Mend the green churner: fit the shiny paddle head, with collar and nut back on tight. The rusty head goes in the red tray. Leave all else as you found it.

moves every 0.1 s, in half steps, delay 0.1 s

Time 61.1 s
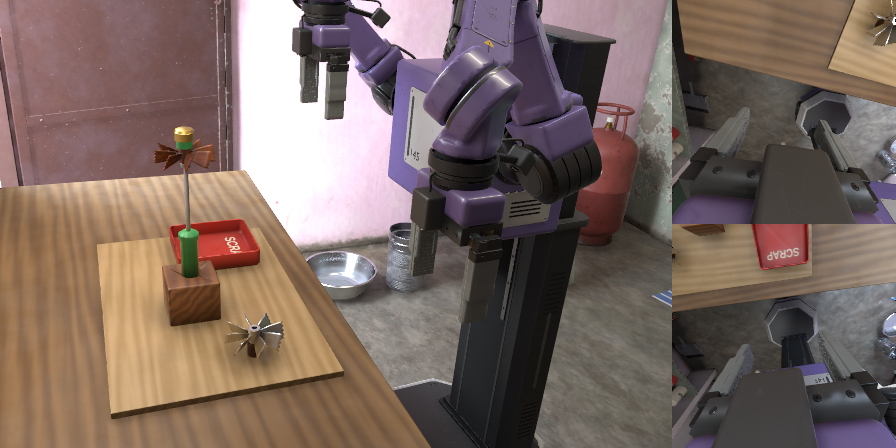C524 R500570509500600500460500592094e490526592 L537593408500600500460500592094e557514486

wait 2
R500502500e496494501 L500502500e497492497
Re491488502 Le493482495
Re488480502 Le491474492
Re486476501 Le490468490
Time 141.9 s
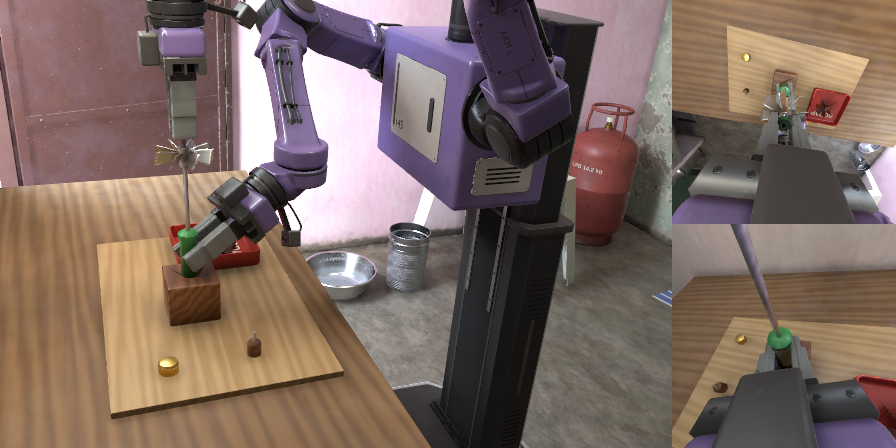C524 R456609451431550447439500579021e483541553 L457565453500600500464500593019e541506454

L500512500
L500512500
L500512500
L500512500
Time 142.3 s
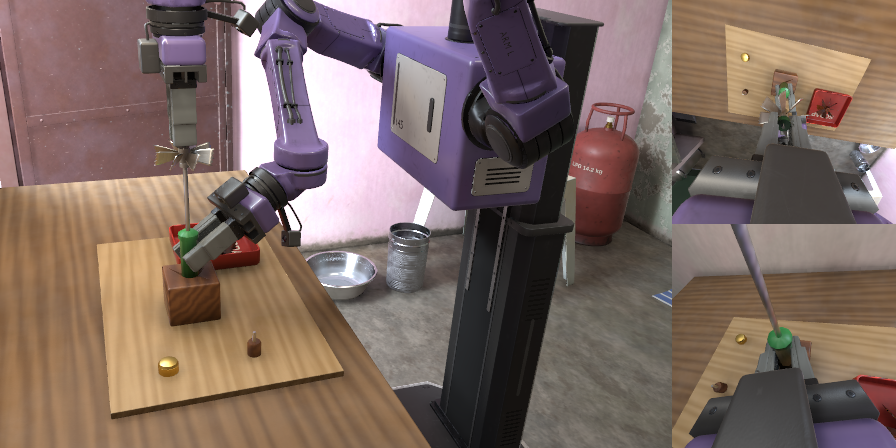C524 R456609451431550447439500579021e483541553 L457568453500600500464500593019e541506453

L500510500
L500508500
hold
L500500500
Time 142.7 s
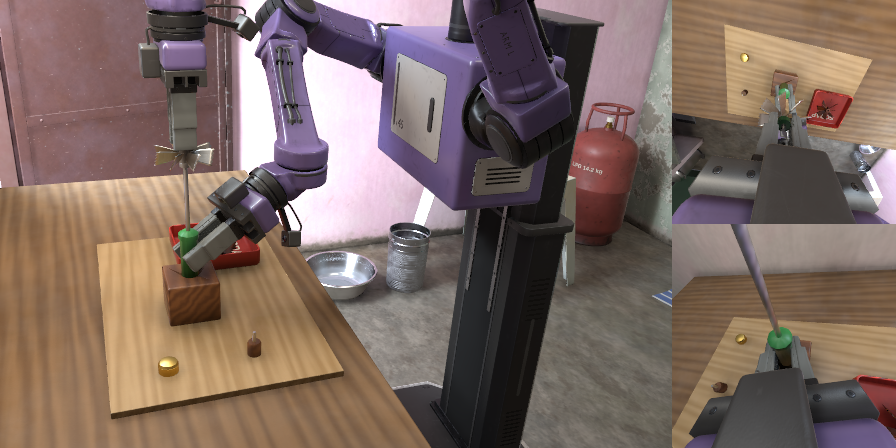C524 R456609451431550447439500579021e483541553 L457569453500600500464500593019e541506453

hold
hold
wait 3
L500500500500500500523
hold
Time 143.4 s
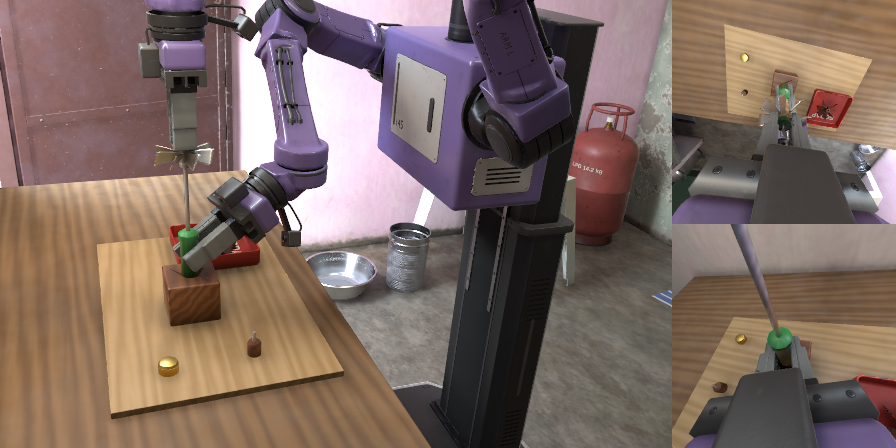C524 R456609451431550447439500579021e483541553 L457569453500600500464500593019e541506453

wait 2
L500498500
L500488500
L500476500
L500464497
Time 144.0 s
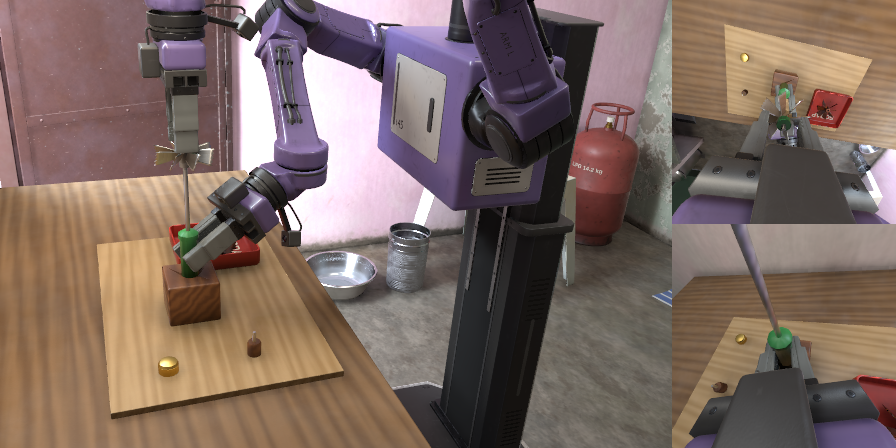C524 R456609451431550447439500579021e483541553 L457568453500600500464500593042e541506453

L500460494
L500468480
L499480462
L500494439
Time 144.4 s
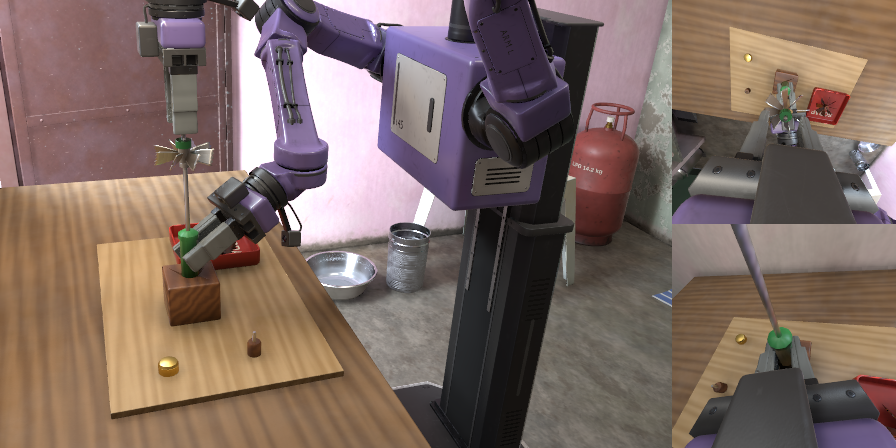C524 R456609451432550447439500579021e483541553 L457561451500600500464500593042e541506453

L499500426
L500508422
L500514425
L500524434
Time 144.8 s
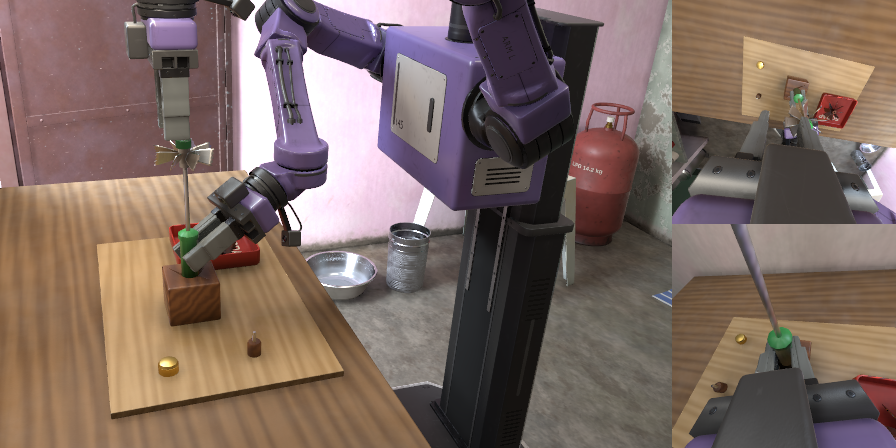C524 R456609451431550447439500579021e483541553 L457561439500600500464500593042e540508450

L500532439499500501500
L501542446
L501548452e499522470
L499558459e496524470
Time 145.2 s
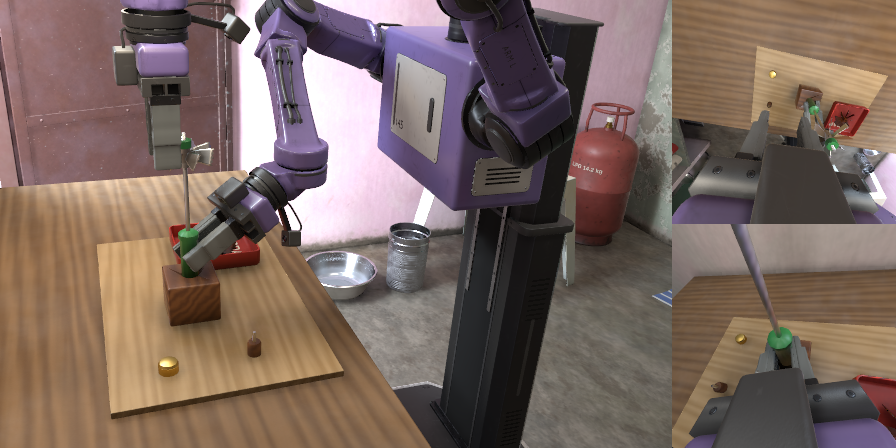C524 R456609451431550447439500579021e483541553 L457568427500600500464500593042e539512444

L499566465
L499578470
L499586476
L500596480
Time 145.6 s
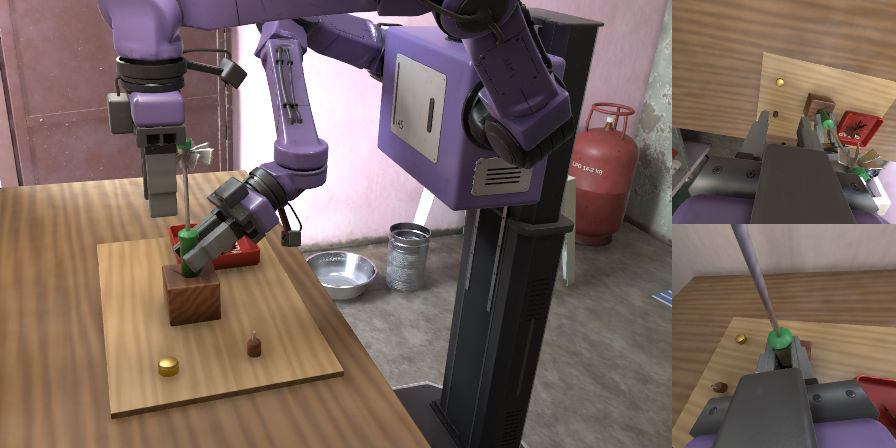C524 R456609451431550447439500579021e483541553 L457578421500600500464500593042e539516440

L500602486
L500612492
L500618497e481538480
L500616500e479540481
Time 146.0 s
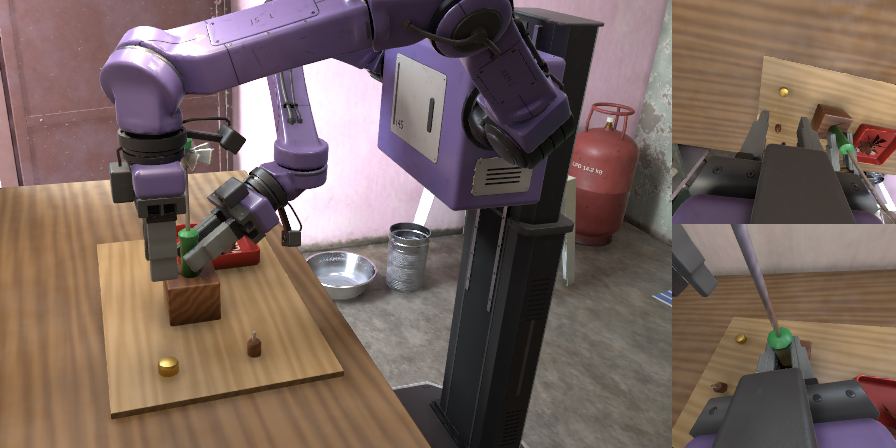C524 R456609451431550447439500579021e483541553 L457599418500600500464500593042e535522436

L500606500e479540484
L500584500
L500562500
L500536500
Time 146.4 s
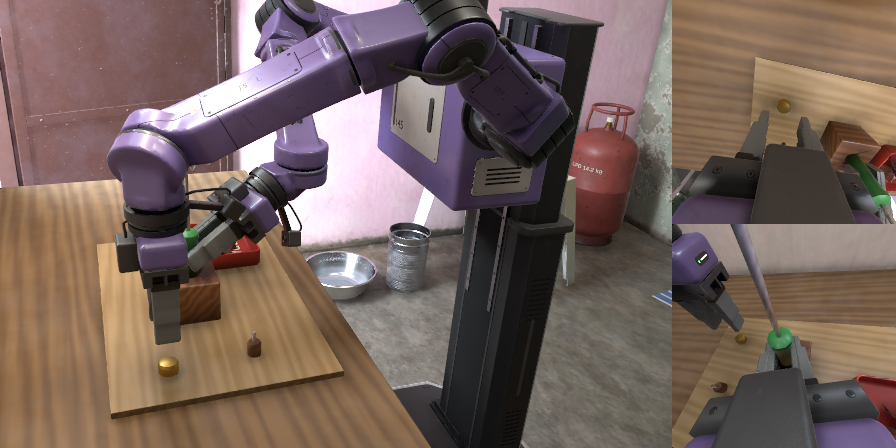C524 R456609451431550447439500579021e483541553 L457616418500600500464500593042e532528434

L500522500
hold
hold
L499500501
